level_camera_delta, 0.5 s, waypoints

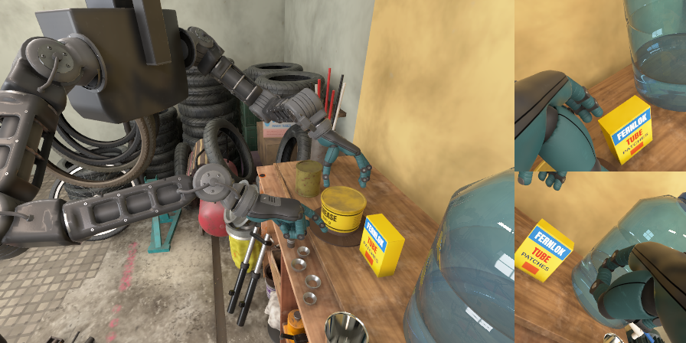R 69 412 410, 35 93 -13, 94 -35 0, 0, tips 33 78 95, 29 110 121, 6 40 64, -10 37 59. L 212 373 577, 0 95 -32, -99 4 13, 75, tips 15 -4 125, 21 -94 126, 4 -95 125, -12 -95 122. Base. Camera 622, -2 50 87, 100 4 0

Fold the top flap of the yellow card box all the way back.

R600552554493485491500t500500500m500500501r500500500 L583582516467468505505t500505499i500499499m500501500r500499500 B500500500
